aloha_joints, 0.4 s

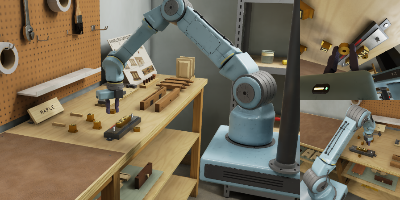R joints 23 49 20 92 -35 50 -145, 615 -98 64, 0 0 -100, -65 -76 0, 26. Torso joints 538. Base. Camera -49 1279 551, 33 -90 -28, -94 -35 1
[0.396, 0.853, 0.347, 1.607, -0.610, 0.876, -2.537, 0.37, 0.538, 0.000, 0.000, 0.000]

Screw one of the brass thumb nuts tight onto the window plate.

[0.627, 0.810, 0.506, 1.753, -0.770, 0.851, -2.976, 0.20, 0.538, 0.000, 0.000, 0.000]
